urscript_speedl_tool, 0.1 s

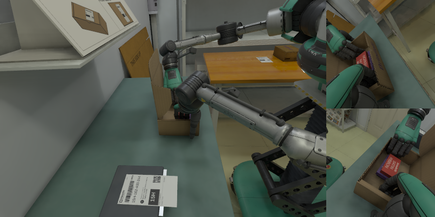R 52 380 664, 20 98 9, -5 10 -99, 31, tips 15 24 125, 21 70 126, 4 70 125, -13 70 122, -27 73 109. L 67 381 450, -3 100 -8, -3 -8 -100, 26, tips 15 -27 125, 21 -67 125, 4 -68 125, -12 -68 122, -28 -70 109. Base. Camera 1201, -4 54 84, 100 7 0

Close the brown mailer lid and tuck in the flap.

speedl(in_tool([0.000, 0.000, 0.000, 0.00, 0.00, 0.00]), a=5) # right
rq_move(156) # right
set_thumb([0.000, 0.000, 0.000]) # right
set_index([0.000, 0.000, 0.000]) # right
set_middle([0.000, 0.000, 0.000]) # right
set_ring([0.000, 0.000, 0.000]) # right
set_little([0.000, 0.000, 0.000]) # right
speedl(in_tool([0.004, -0.005, 0.034, 0.00, 0.00, 0.00]), a=5) # left
rq_move(186) # left
set_thumb([0.000, 0.000, 0.000]) # left
set_index([0.000, 0.000, 0.000]) # left
set_middle([0.000, 0.000, 0.000]) # left
set_ring([0.000, 0.000, 0.000]) # left
set_little([0.000, 0.000, 0.000]) # left
set_base([0.000, 0.000, 0.00])
